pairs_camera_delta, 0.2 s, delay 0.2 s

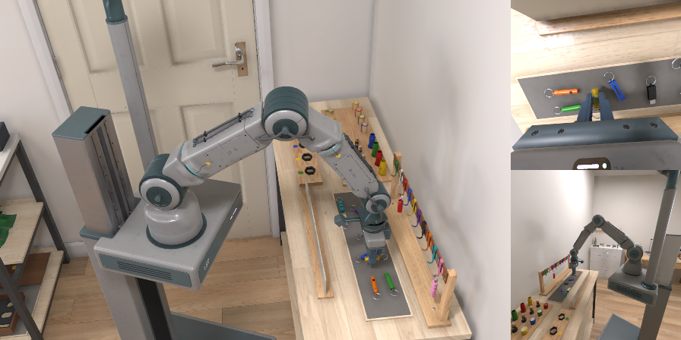R 323 241 1533, 10 78 62, -2 -62 78, 12. Base. Camera 1218, -7 -78 -62

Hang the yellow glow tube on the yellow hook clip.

position x=+18 y=-42 z=+1 rotation rx=+2.0 ry=+16.1 rz=-21.2 grip=-12 | base forward=+0 left=+0 turn_left=+0.0
